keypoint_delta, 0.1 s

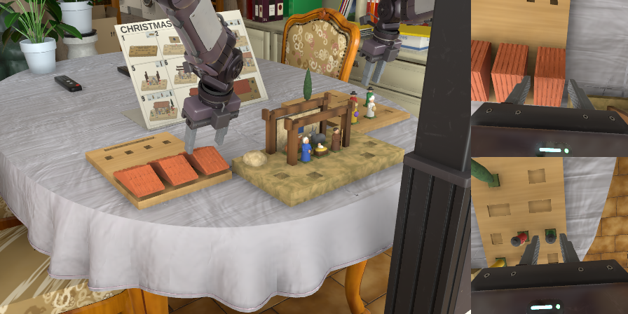R 380 388 1362, -15 97 21, 82 0 57, 35. L -77 408 967, -22 93 31, 82 0 58, 66. Base. Camera 1252, -1 42 91, 100 2 0

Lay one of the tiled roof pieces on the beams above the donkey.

R500500500 L500520500500500500499500501 B500500500
